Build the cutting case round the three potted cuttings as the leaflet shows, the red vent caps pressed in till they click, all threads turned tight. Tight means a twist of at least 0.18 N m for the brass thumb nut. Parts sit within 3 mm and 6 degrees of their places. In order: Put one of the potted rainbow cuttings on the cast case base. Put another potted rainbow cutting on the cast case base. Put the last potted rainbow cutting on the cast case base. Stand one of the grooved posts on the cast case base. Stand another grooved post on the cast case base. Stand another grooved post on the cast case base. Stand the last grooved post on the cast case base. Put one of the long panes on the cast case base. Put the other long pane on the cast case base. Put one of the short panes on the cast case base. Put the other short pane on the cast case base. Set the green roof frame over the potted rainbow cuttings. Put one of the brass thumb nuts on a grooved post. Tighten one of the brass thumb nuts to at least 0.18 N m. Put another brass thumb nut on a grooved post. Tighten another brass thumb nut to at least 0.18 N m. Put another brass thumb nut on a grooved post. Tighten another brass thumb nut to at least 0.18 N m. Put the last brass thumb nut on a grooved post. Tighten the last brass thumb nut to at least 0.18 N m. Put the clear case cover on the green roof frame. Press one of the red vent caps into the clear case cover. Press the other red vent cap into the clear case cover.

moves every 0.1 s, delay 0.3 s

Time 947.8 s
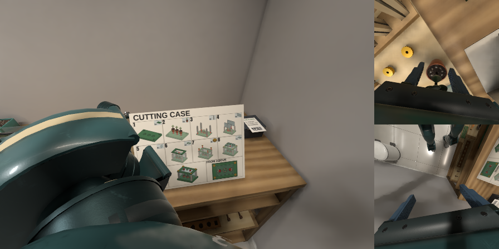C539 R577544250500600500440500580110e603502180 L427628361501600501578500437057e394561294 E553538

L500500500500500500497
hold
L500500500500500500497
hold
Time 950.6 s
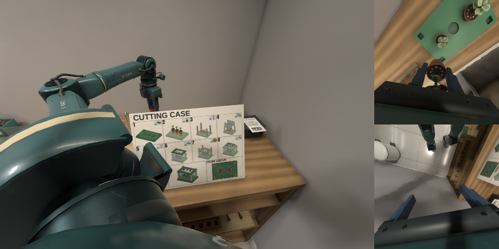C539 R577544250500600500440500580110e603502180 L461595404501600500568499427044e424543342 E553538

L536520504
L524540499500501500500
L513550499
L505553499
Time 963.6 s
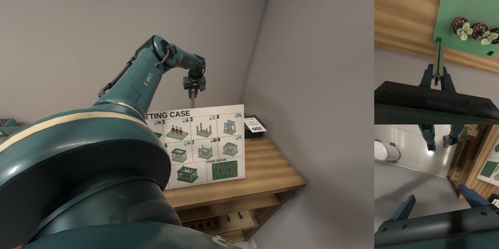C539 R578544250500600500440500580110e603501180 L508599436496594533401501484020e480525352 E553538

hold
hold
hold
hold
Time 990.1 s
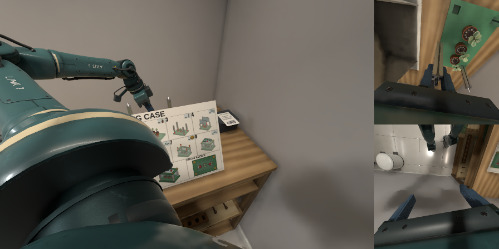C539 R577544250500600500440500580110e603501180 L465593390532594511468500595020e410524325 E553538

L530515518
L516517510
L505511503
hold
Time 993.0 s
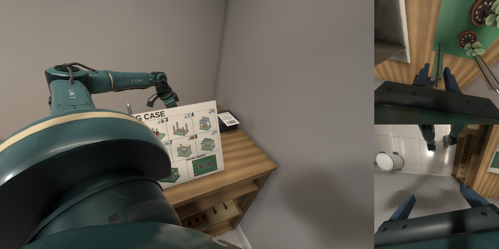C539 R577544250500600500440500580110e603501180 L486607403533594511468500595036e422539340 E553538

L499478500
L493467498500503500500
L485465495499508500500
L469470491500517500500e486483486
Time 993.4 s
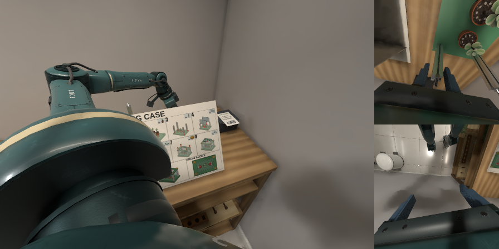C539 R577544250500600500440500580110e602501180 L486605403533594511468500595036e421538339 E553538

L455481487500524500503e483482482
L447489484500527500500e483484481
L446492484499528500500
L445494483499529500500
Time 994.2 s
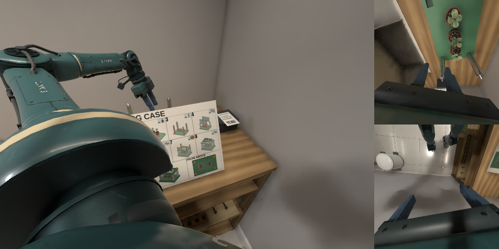C539 R577544250500600500440500580110e602501180 L454589393534594492524500597039e410526327 E553538

L444498484500529500500e494503494
L444499484500529501500e495502494
L444500484500529501500
L444503485500529501500
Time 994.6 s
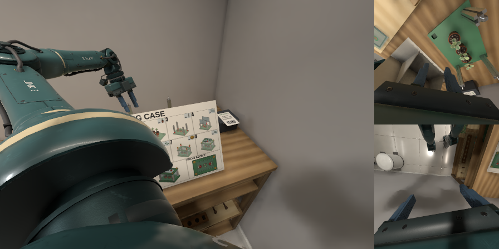C539 R577544250500600500440500580110e602501180 L431588386528594479561499579039e408525324 E553538

L447506486500527500500
L459510489500521500500
L473511493500514500500
L488508498500507501500
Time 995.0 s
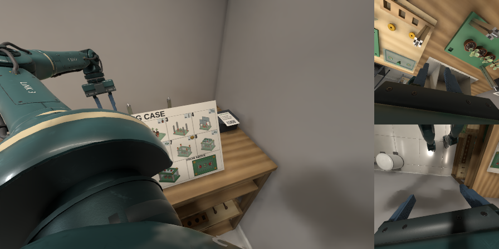C539 R577544250500600500440500580110e602501180 L408589380517594471587499549039e407526323 E553538

L496503500500503501500
L500501500
hold
L500502500
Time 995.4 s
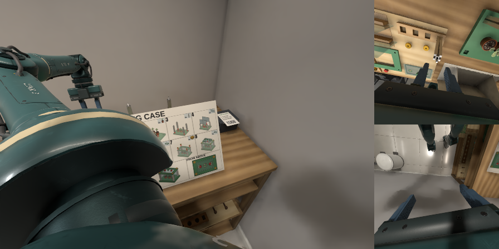C539 R578544250500600500440500580110e603501180 L398592377512594468594499533039e407527323 E553538

L499509500
L499519500500499499500
L500527500
L500529500
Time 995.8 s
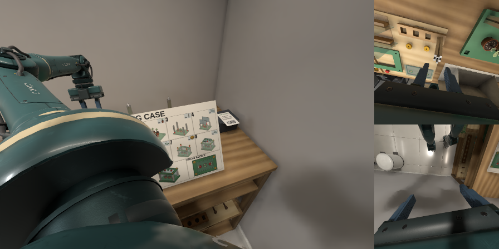C539 R577544250500600500440500580110e602501180 L398594377511594468595499532039e407527323 E553538

L500524500
L500517500
L500508500
L500503500
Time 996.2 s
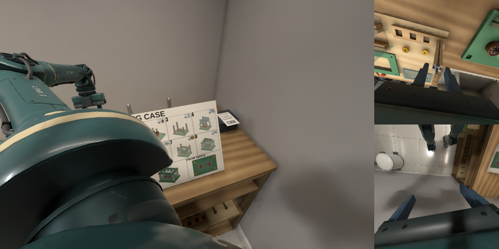C539 R577544250500600500440500580110e603501180 L398604377513594468594498533039e408531325 E553538

hold
L500500500500500500461
hold
hold
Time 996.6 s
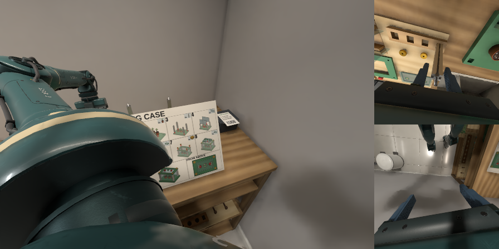C539 R577544250500600500440500580110e602501180 L398607377513594468594498533039e408531326 E553538

hold
hold
hold
hold
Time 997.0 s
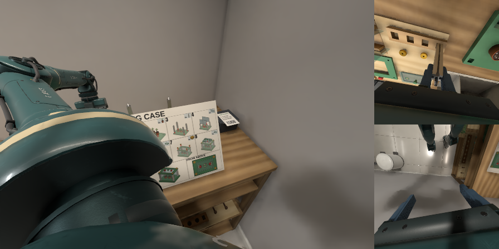C539 R577544250500600500440500580110e602501180 L398607377513594468594498533020e408531326 E553538

hold
L500492500
L500484500e496498494
L504476501
L511474501
L527477502
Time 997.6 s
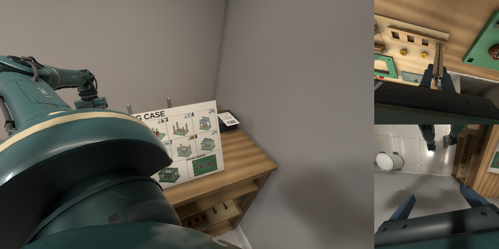C539 R577544250500600500440500580110e602501180 L398604377512594468594499533020e407531325 E553538

L542482504
L552488506
L554495506
L552503506
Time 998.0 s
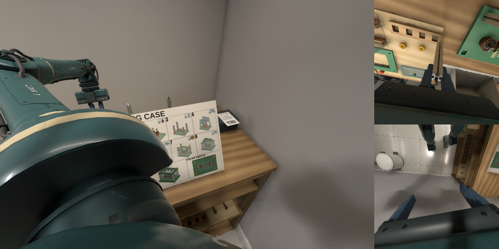C539 R577544250500600500440500580110e603501180 L408595378512594468594499533020e407527323 E553538

L546510505
L530516503
L513518501
L503512500
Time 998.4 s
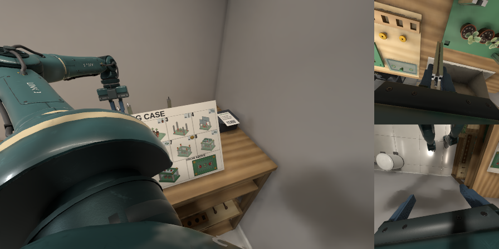C539 R577544250500600500440500580110e602501180 L431596381512594468594499533020e409528326 E553538

L500504500500501500500
hold
hold
L500503500
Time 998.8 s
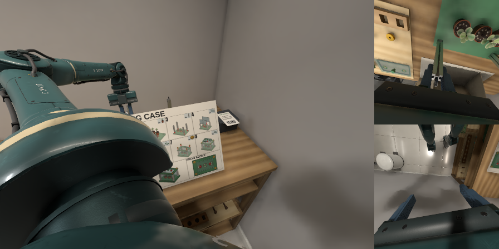C539 R577544250500600500440500580110e603501180 L432600381512594468595499533020e410529328 E553538

L499507501
L500508501
L500507500501500500500
L500506500
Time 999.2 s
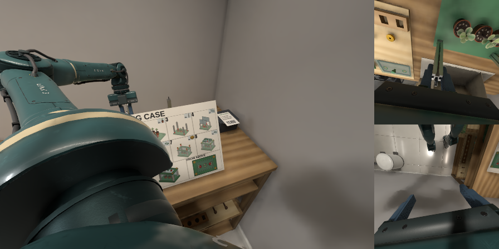C539 R577544250500600500440500580110e602501180 L432601381512594468595499532020e411529328 E553538

L499504500
L500504500
L500504500
hold
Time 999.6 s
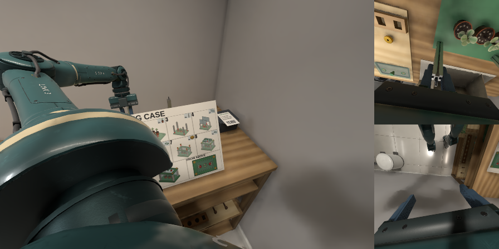C539 R578544250500600500440500580110e603501180 L432604381512594468595499532020e411530329 E553538

hold
hold
L500503500
L500506500
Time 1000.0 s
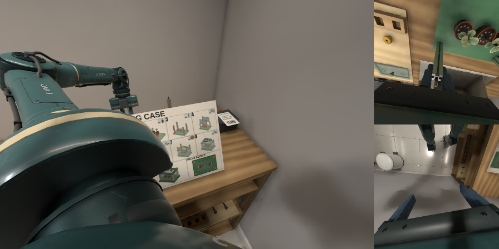C539 R577544250500600500440500580110e602501180 L432605381512594468595499532020e411530329 E553538

L500507501
L500506501
hold
hold
L500502500500500500516
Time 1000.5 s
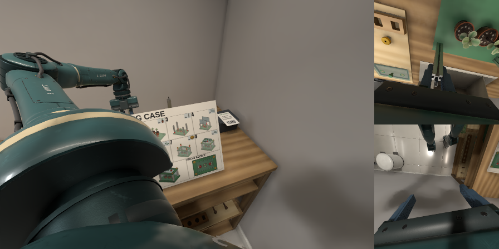C539 R577544250500600500440500580110e602501180 L432607381512594468595499532020e411531330 E553538

hold
L500501500
hold
hold
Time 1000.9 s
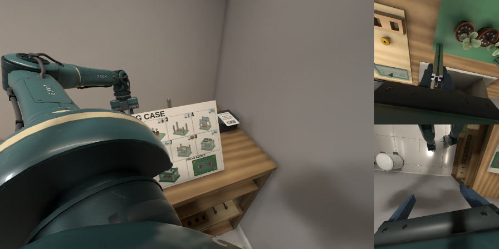C539 R577544250500600500440500580110e602501180 L432608381512594468595499532029e412531330 E553538

hold
L500492500
L500483500e496498495
L500476500e495498494
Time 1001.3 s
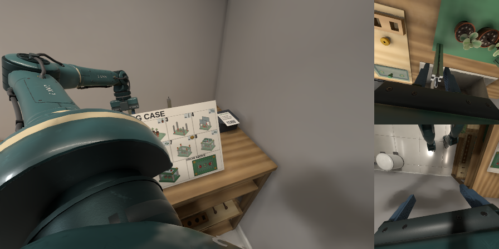C539 R577544250500600500440500580110e602501180 L432608381512594468595499532036e411531330 E553538

L500473500
L500468500
L499464500
L499467500
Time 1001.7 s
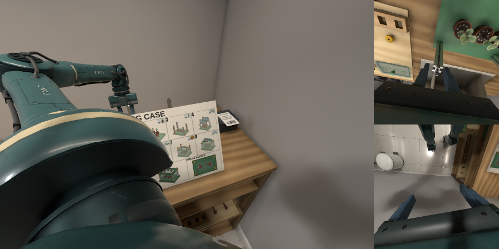C539 R577544250500600500440500580110e603501180 L432599381512594468595499532036e410530328 E553538

L500475500
L500487500
L500496500
hold
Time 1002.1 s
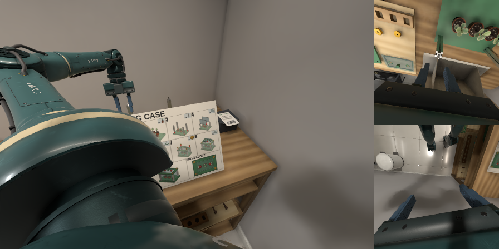C539 R577544250500600500440500580110e602501180 L432586381512594468595499532036e409527326 E553538

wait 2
L500500500 B499500501
B491504509
B477509522
B463515535
B456517541
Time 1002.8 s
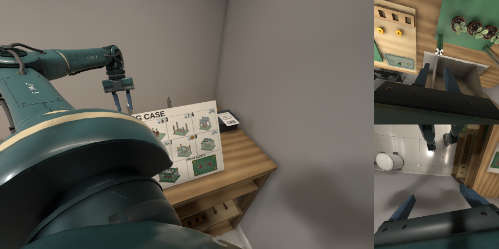C539 R577544250500600500440500580110e602501180 L432585381512594468595499532036e407527325 E553538

B458517539
B469512530
B484506516
B490505511
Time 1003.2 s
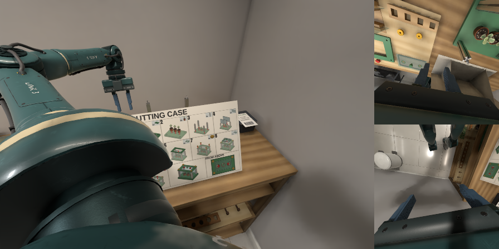C539 R578544250500600500440500580110e602501181 L432585381512594468595499532036e406527324 E553538

L504499500500500501500 B483511519
B469519534
B460524542
B460523541
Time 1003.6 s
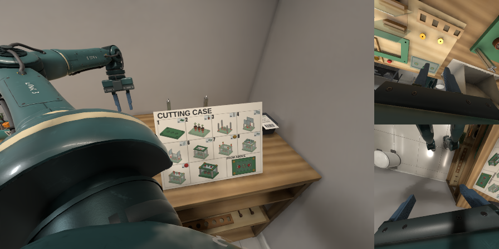C539 R577544250500600500440500580110e600501181 L432585381512594468595499532036e405527325 E553538

B469518532
L504499500 B484509517
hold
hold
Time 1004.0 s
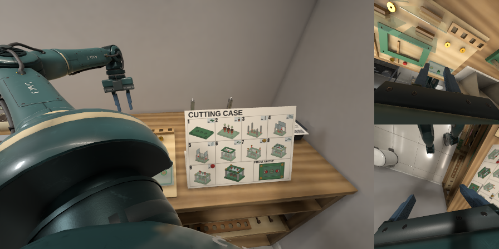C539 R578544250500600500440500580110e603501181 L432585381512594468595499532036e408527325 E553538

hold
hold
hold
hold
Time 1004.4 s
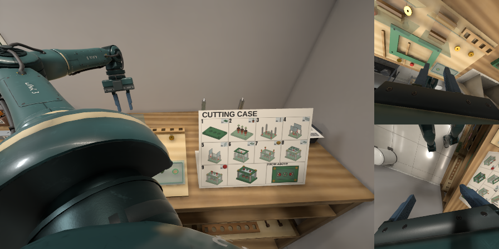C539 R577544250500600500440500580110e602501180 L432585381512594468595499532036e409527326 E553538

hold
L491501500502494501490
L480503499503487501500
L468505498505479502500
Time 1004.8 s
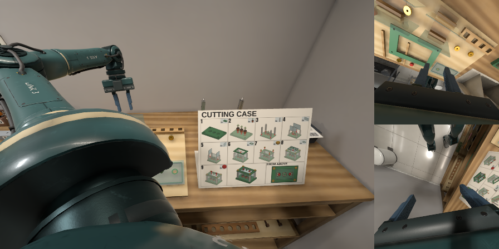C539 R577544250500600500440500580110e602501180 L432585381512594468595499532036e409527326 E553538

L460506499506473504500
L455507499507470505500
L454507499507469506500
L453508498506469507500e490496481
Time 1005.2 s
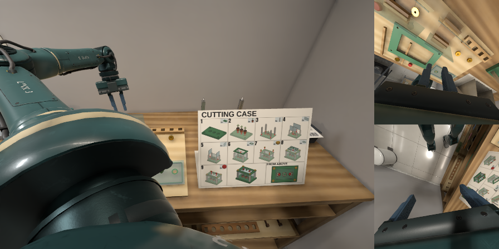C539 R577544250500600500440500580110e603501180 L420587381516596478582499557026e405523319 E553538

L452509498505469507500
L452510498504469507500
L451510497503469508500
L452512497502470509500
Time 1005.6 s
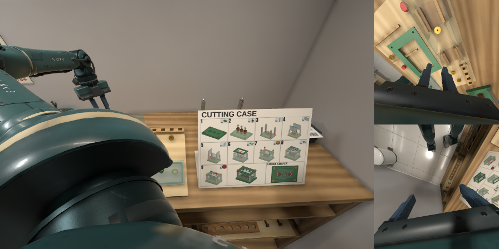C539 R577544250500600500440500580110e603501180 L404590380515599491554499584026e401521311 E553538

L455514497502471509500
L466515497501478506500
L478513498500486504500
L490508499500493502500
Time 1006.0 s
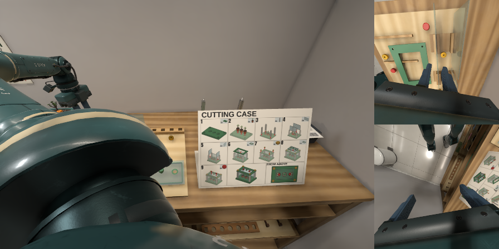C539 R578544250500600500440500580110e603501180 L384595379506600499513500599026e401521310 E553538

L497503500
hold
L500500500
Le498504498
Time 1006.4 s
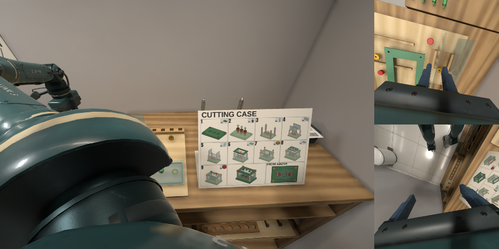C539 R578544250500600500440500580110e603501180 L376600378501600500494500600026e401522311 E553538

Le495510495
Le492517491
Le492519492
Le493520493
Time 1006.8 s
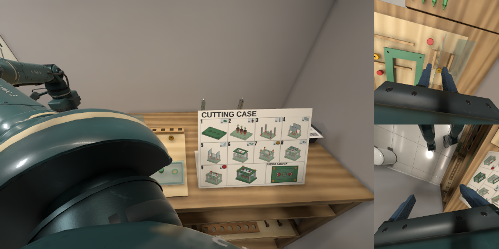C539 R577544250500600500440500580110e602501180 L376600378501600501494500600026e400524310 E553538

Le494520494
Le494524496
Le496523495
Le497523497
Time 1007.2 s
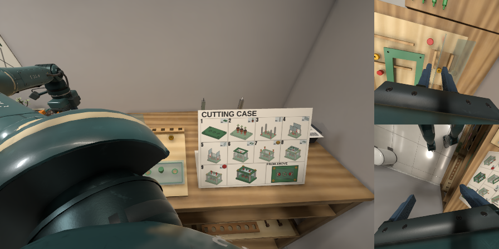C539 R577544250500600500440500580110e602501180 L376600378501600501494499600026e397532307 E553538

L501500500e498524498
Re500501500 Le500525500
L500500500e501525501
Le503525501
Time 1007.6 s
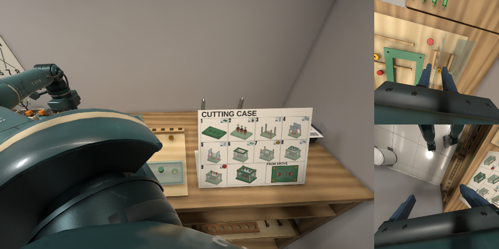C539 R578544250500600500440500580110e602501180 L376599378501600501494499600026e395542306 E553538

Le503521503
hold
hold
hold
